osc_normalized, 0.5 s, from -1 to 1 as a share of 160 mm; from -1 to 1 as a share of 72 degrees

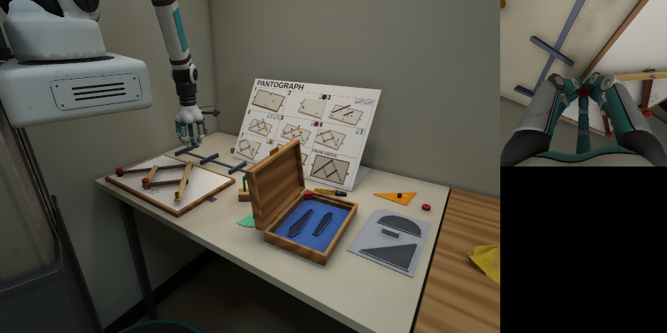R 404 363 881, 0 0 -100, -100 -2 0, 18, tips 0 -16 146, 16 -5 146, 10 14 146, -11 14 146, -16 -5 146. Base. Camera 35 -615 1266, 48 76 -43, 84 -54 -2

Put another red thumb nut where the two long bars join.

[-0.163, -0.110, -0.013, -0.002, 0.004, 0.399, 0.96, 0.000, 0.000, 0.000, 0.000, 0.000, 0.000, 0.000, 0.000, 0.000, 0.000, 0.000, 0.000, 0.000, 0.000, 0.000, 0.000, 0.000, 0.000]
